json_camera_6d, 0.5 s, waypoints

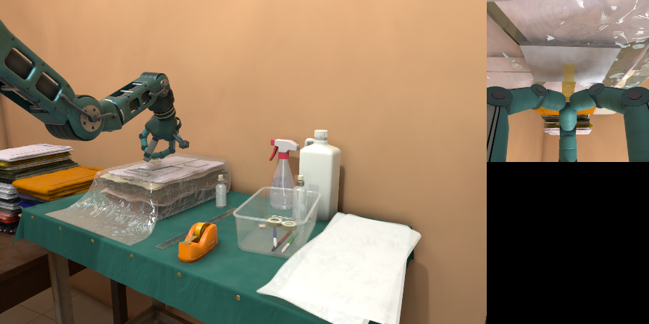R -285 -14 1079, -47 76 45, -81 -17 -56, 2, tips 0 -12 136, 10 6 136, -4 2 134. Camera 351, 0 -98 -21
{"arm": {"position": [-0.285, -0.014, 1.079], "rotation": [0.355, 0.626, -0.695, -0.810, -0.166, -0.563], "gripper": 0.002, "thumb": [0.000, -0.012, 0.136], "index": [0.010, 0.006, 0.136], "middle": [-0.004, 0.002, 0.134]}}

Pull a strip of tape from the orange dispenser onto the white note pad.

{"arm": {"position": [-0.289, -0.001, 1.068], "rotation": [0.419, 0.476, -0.773, -0.856, -0.078, -0.511], "gripper": 0.000, "thumb": [0.000, -0.009, 0.134], "index": [0.006, 0.003, 0.133], "middle": [-0.004, 0.003, 0.134]}}
